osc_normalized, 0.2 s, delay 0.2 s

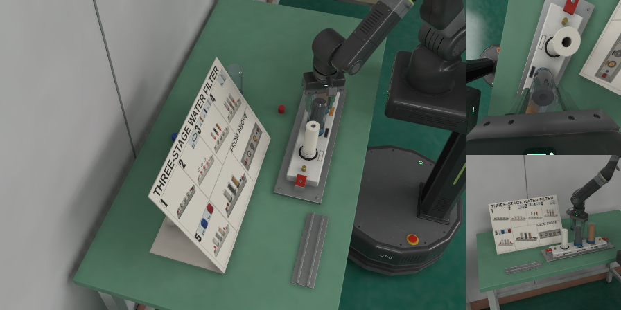R 372 279 151, 0 0 -100, 90 44 0, 55. Base. Camera 303 1333 1248, 19 -58 -79, -96 -29 -1

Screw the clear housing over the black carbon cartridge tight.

[0.001, -0.002, -0.002, 0.000, -0.001, -0.489, 0.17, 0.000, 0.000, 0.000]
